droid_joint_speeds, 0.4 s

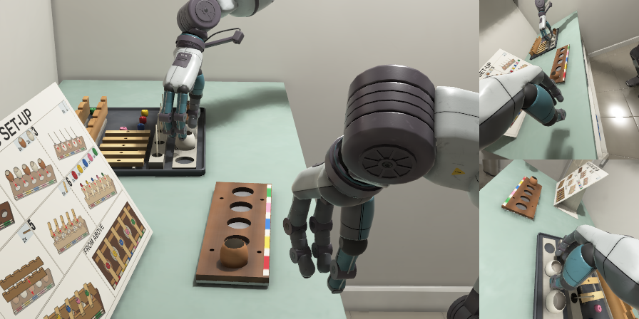R joints 90 67 -105 90 114 -35 -46, 666 -399 64, 1 0 -100, 61 79 0, 53, tips 21 22 153, 34 95 155, 9 94 155. L joints 48 54 -32 92 95 -82 -60, 638 349 141, 0 -1 -100, -15 99 0, 20, tips 21 -38 153, 30 -78 155, 6 -78 154. Torso joints 554. Base. Camera 923 974 559, -25 -89 -38, -96 26 2

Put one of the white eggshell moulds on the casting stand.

[-0.09, -0.04, 0.00, -0.06, 0.04, 0.07, -0.07, 0.57, 0.000, 0.005, 0.000, 0.000, -0.004, 0.000, 0.000, -0.003, 0.000, -0.01, 0.00, 0.00, 0.00, 0.00, 0.00, 0.00, 0.83, 0.000, 0.000, 0.000, 0.000, 0.000, 0.000, 0.000, 0.000, 0.000, 0.001, 0.000, 0.000, 0.000]
